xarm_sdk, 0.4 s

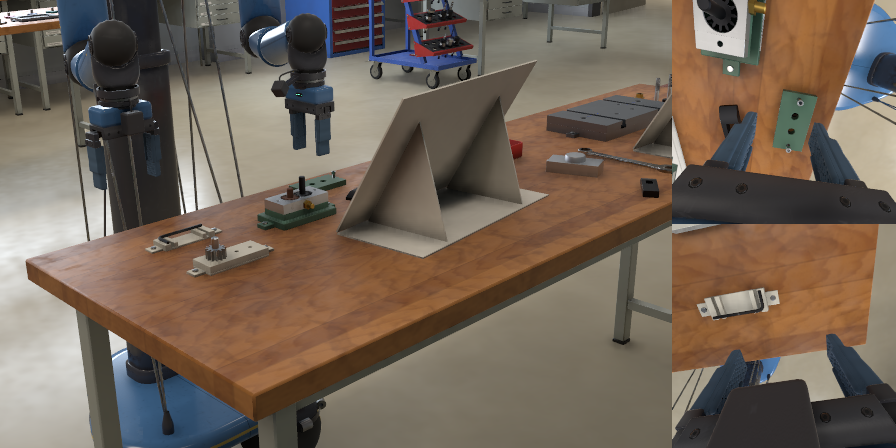R 399 -336 132, 0 0 -100, 0 -100 0, 94. L 409 75 101, 0 0 -100, -100 2 0, 60. Base. Camera 1734 -1095 571, -69 64 -34, 69 73 -3
right.set_servo_cartesian([399.4, -336.4, 131.6, 179.9, -0.3, 0.2])
right.set_gripper_position(850)
left.set_servo_cartesian([409.0, 75.3, 101.1, -179.9, 0.1, -90.9])
left.set_gripper_position(544)
base.move(0.0, 0.0, 0.0)

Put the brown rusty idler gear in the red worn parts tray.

right.set_servo_cartesian([400.1, -336.8, 131.1, 179.9, -0.2, 0.2])
left.set_servo_cartesian([462.5, -7.2, 104.0, -180.0, 0.0, -91.0])
left.set_gripper_position(270)
base.move(0.0, -0.1, 0.0)
